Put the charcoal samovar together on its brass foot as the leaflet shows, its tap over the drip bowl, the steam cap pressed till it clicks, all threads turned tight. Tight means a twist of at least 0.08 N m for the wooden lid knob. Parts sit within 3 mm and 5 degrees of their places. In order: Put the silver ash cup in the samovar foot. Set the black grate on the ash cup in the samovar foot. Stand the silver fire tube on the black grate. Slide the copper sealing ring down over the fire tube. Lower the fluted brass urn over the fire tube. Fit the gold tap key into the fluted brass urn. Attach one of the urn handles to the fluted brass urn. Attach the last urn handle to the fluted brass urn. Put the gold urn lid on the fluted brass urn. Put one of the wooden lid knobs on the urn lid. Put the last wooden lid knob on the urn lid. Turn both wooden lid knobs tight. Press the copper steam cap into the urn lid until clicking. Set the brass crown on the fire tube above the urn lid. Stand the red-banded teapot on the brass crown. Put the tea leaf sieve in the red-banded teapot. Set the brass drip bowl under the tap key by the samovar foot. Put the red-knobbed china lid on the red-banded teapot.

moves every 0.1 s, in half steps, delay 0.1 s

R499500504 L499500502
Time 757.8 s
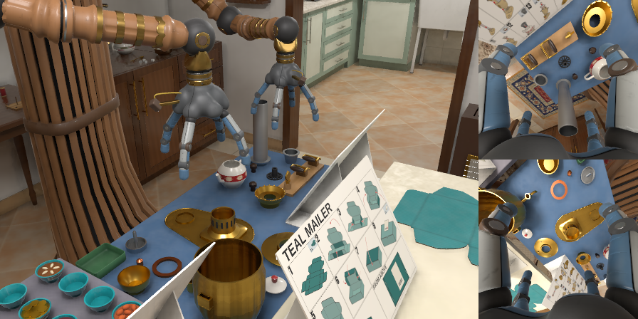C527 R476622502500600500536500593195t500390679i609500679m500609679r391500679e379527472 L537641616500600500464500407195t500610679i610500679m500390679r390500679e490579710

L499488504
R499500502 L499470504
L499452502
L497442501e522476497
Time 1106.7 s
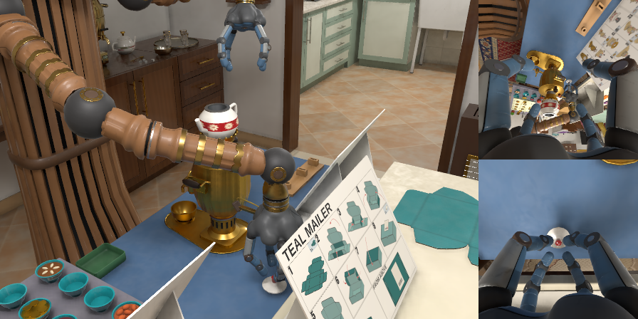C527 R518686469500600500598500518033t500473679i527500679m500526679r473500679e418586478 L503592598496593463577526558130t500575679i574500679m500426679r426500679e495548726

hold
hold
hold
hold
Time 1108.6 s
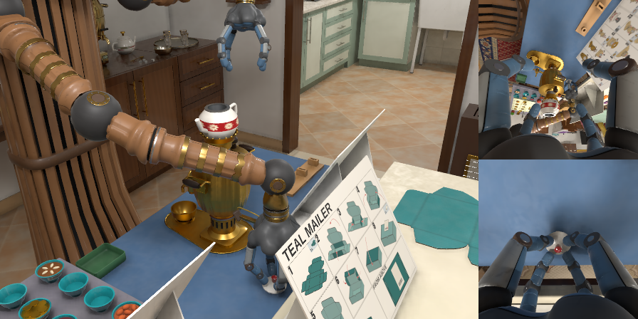C527 R519693469500600500598500518031t500475679i526500679m500525679r474500679e420589482 L503592598496593463577526558130t500575679i574500679m500426679r426500679e495548726

Rt500506500i488500500m500494500r511500500
Rt500506499i494500499m500494499r506500499
Rt500502499i499500499
Rt500507496i493500495m500491495r507500495
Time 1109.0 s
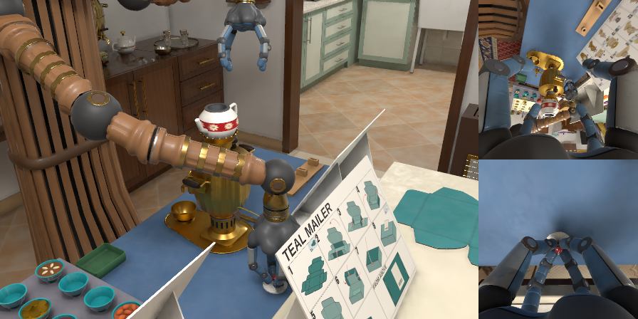C527 R519693469500600500598500518013t500484679i517500679m500517680r484500680e420589482 L503592598496593463577527558130t500575679i574500679m500426679r426500679e495548726

Rt500510494i487500492m500485491r514500492
Rt500508496i489500494m500487493r511500494
Rt500508496m500487493r511500494
hold
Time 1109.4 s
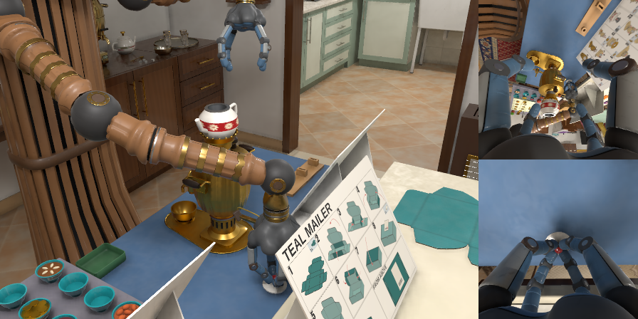C527 R519693469500600500598500518011t500485679i516500678m500516679r485500678e420589482 L503592598496593463577527558130t500575679i574500679m500426679r426500679e495548726

hold
hold
hold
R497500501
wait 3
R496476501
R492450504
R488426511t500509495i489500494m501486492e481468462
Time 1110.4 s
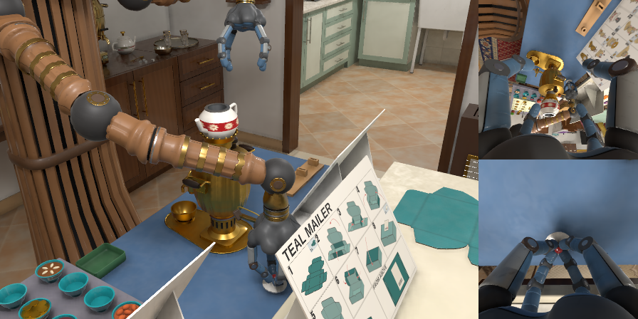C527 R519691470500600500598500518011t500485679i516500678m500516679r485500678e419589481 L503593598496593463577527558130t500575679i574500679m500426679r426500679e495548726

R481416521t500510494i488500493m501484490r513501492e476460457
R475406525t500512493i486500492m501482489r515501491e474458456
R473402531i485499492m501481489r516501491e477460461
R473400531r515501491e481458467
